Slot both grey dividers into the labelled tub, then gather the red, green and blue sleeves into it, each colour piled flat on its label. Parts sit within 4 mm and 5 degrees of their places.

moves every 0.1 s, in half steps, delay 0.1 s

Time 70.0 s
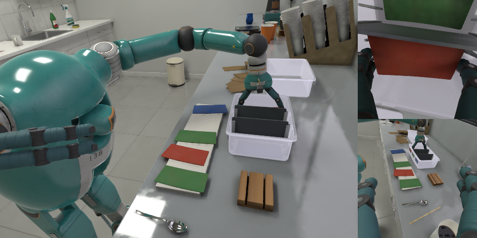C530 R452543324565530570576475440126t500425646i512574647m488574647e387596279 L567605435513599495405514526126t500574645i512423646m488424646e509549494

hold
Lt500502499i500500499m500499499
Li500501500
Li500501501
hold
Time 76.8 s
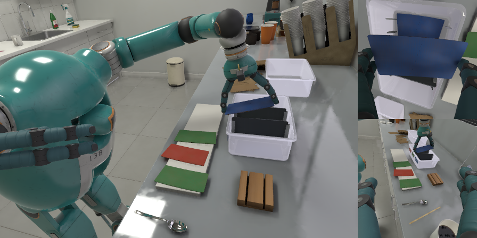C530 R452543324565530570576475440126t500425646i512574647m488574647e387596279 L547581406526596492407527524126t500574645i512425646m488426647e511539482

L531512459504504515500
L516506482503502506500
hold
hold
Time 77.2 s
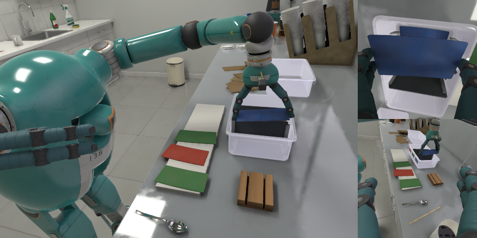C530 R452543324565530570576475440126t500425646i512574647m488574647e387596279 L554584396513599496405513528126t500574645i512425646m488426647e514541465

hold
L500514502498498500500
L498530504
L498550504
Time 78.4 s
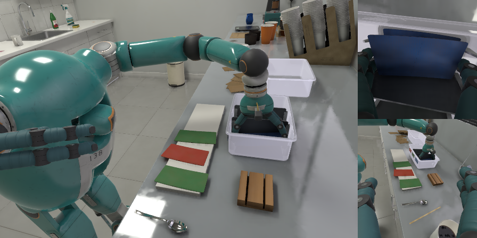C530 R452543324565530570576475440126t500425646i512574647m488574647e387596279 L554606397513599495405514528126t500575645i512425646m488425646e515551468

Lt500502499i500497498m500497498
Li500498499
Lt500502499m500499499
hold
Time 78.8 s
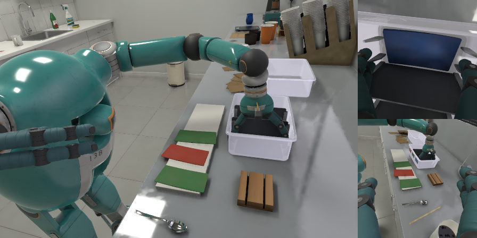C530 R452543324565530570576475440126t500425646i512574647m488574647e387596279 L554606397513599495405514527126t500577644i512422644m488423645e515551468

Li500501500
hold
hold
hold
hold
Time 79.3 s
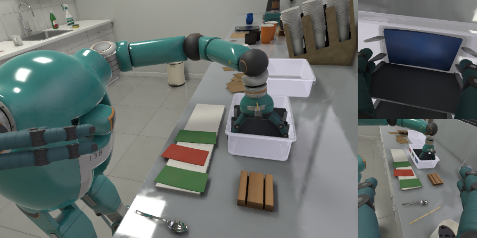C530 R452543324565530570576475440126t500425646i512574647m488574647e387596279 L554606397513599495405514527126t500578644i512423645m488423645e515551468

L500482500t500498501i500502502m500502502
L500460500t500495502i500500501m500501500
L500432498t500491504i500503502m500504502
L498414500t500499501i500502501m500501501
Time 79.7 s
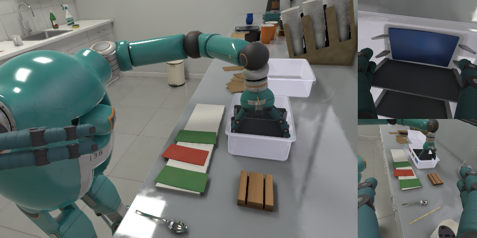C530 R452543324565530570576475440126t500425646i512574647m488574647e387596279 L554600397513599495405514528126t500575645i512424646m488425646e515549468

L490402503498500498500t500502499e491446507
L477412509497500494500t500507496i500497498m500496498
L449446518496500483500t500505497m500497498
L424482529495500477500
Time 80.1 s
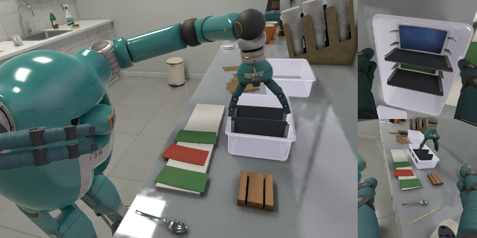C530 R452543324565529570576475440126t500425646i512574647m488574647e387596280 L550581398517598493406519527126t500577644i512424646m488424646e513539469

L409502535493500475500
L405508537493500477500
L403516536496500487500
L403526536500498498500
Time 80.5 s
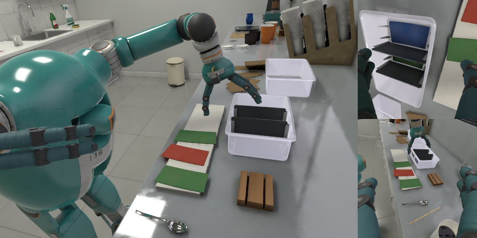C530 R452543324565529570576475440126t500425646i512574647m488574647e387596280 L531581406535593489411537526126t500579643i512422644m488422644e510537485

L413536534504496513500
L424540529507494525500
L441536523509494529500e499506506
L456528517507496523500
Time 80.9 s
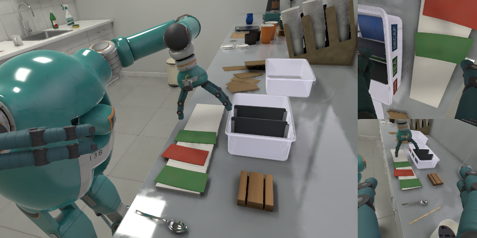C530 R452543324565529570576475440126t500425646i512574647m488574647e387596280 L512588413525596493406526524126t500579643i512422644m488422644e508538491

L477516509504498515500
L491508505
hold
hold
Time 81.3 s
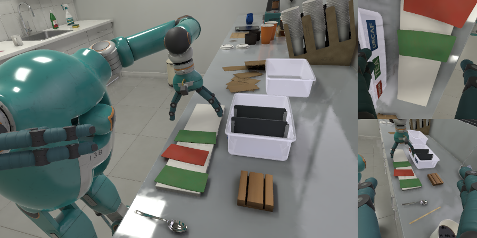C530 R452543324565530570576475440126t500425646i512574647m488574647e387596280 L508591415517599496404517523126t500579643i512422644m488422644e508539492

L500518500
L498540502500502502500
L495562505501502504500
L495572507501502504500
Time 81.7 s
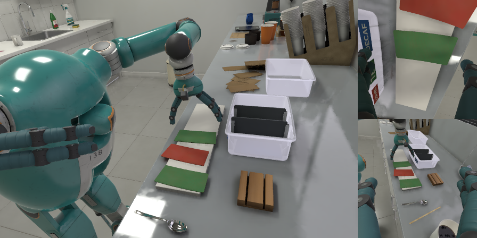C530 R452543324565530570576475440126t500425646i512574647m488574647e387596280 L507597415515599496404516523126t500579643i512422644m488422644e509541492

L495564505
L500548502502500502500
L510524497
L519510494501500504500
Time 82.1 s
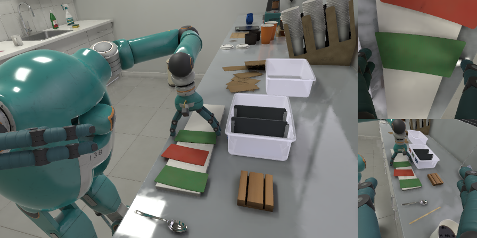C530 R452543324565530570576475440126t500425646i512574647m488574647e387596280 L507609416513599497404514524126t500579643i512422644m488422644e509549492

L515510496502500516500
L506516499505500525500t500493502i500504502m500504502
L500510500504500517500i500505502m500505502
L496502501t500493502m500505502
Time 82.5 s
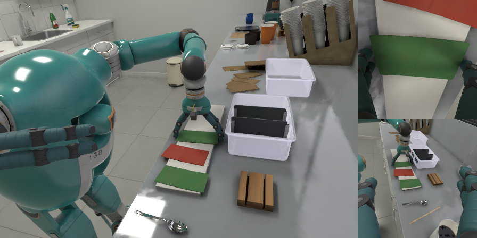C530 R452543324565530570576475440126t500425646i512574647m488574647e387596280 L509612416501600500403501524126t500576644i512424645m488424645e510551491

Lt500498501i500499500m500501500
L498498500500500500500t500495503i500502501m500501501
Lt500492503i500505502m500504501
Li500507502m500505502
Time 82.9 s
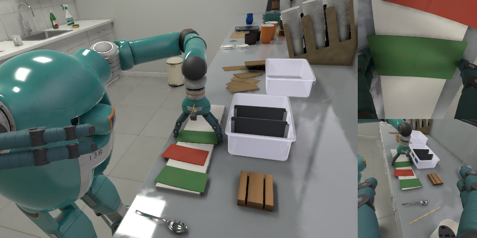C530 R452543324565530570576475440126t500425646i512574647m488574647e387596280 L508612416500600500403500524126t500573645i512423645m488424646e510551491

Lm500506502
hold
L500498500
L500482502
L500462502498500498500e498472504
L501438506496502487500
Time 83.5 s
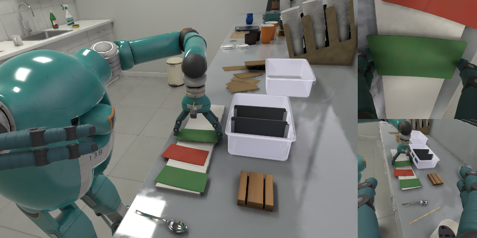C530 R452543324565530570576475440126t500425646i512574647m488574647e387596280 L509609416500600500403501524126t500573645i512424645m488425646e510551491

L504418513493502477500
L518408516491502471500
L537412515492502469500
L562430508491504471500
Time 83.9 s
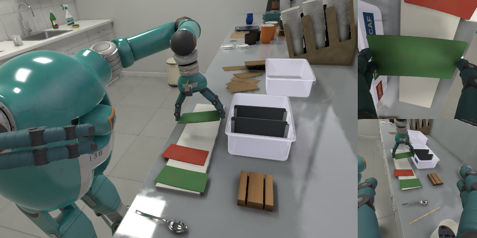C530 R452543324565529570576475440126t500425646i512574647m488574647e387596279 L511594418515599495405516525126t500573645i512424645m488425646e507541496

L582450502493504475500
L595466500496502481500e495492507
L597476498497500488500e500496498
L599490496500502498500
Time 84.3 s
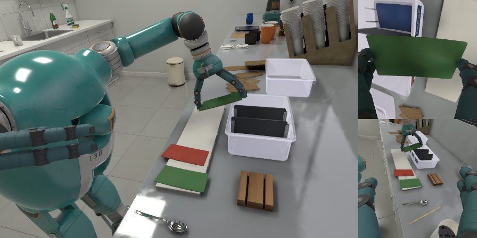C530 R452543324565529570576475440126t500425646i512574647m488574647e387596279 L530581419534593489410536526126t500573645i512424645m488425646e504537499

L601504494503502510500
L600514492507500521500
L588520491509500527500
L565520492507500523500t500494502i500507503
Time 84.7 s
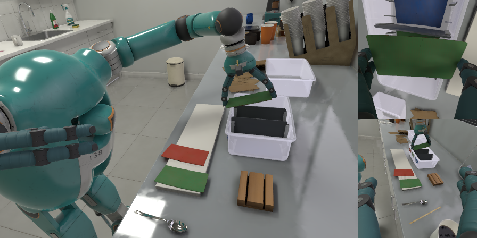C530 R452544324565530570576475440126t500425646i512574647m488574647e387596280 L549581417526596491408528527126t500573645i512424645m488425646e508539491

L545514495506500517500
L525504497
hold
hold
